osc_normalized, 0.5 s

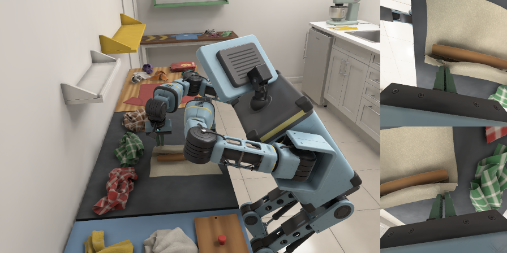R 561 -135 888, 0 -28 -96, 100 0 0, 7. L 372 -129 886, 1 -27 -96, 100 1 1, 2. Base. Camera 476 1083 1600, -4 -88 -46, -100 7 -4

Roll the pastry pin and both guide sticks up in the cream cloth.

[-0.004, 0.057, -0.017, -0.197, -0.004, -0.002, 0.86, -0.006, 0.053, -0.022, -0.197, -0.006, -0.003, 0.94, 0.000, 0.000, 0.000]
